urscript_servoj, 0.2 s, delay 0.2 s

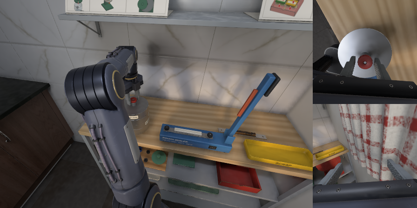R joints 69 -24 -23 124 64 84 60, 233 -432 1105, 96 9 -28, 9 -100 -1, 110. L joints 31 3 -20 80 -11 81 -129, 270 567 1037, 0 0 -100, 98 21 0, 46. Torso joints 443. Base. Head 52 40. Camera 23 68 1467, 47 60 -64, 79 -62 0
servoj([1.1974, -0.4269, -0.4027, 2.1603, 1.1217, 1.4669, 1.0495]) # right
rq_move(0) # right
servoj([0.5470, 0.0565, -0.3522, 1.3961, -0.1974, 1.4183, -2.2509]) # left
rq_move(149) # left
set_torso([0.443])
set_base([0.000, 0.000, 0.0000])
set_head([0.9037, 0.6978])

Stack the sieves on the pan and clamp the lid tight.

servoj([0.5180, 0.0570, -0.3837, 1.3966, -0.1950, 1.4167, -1.3405]) # left
rq_move(148) # left
set_base([0.000, 0.000, -0.0004])
set_head([0.9020, 0.6980])
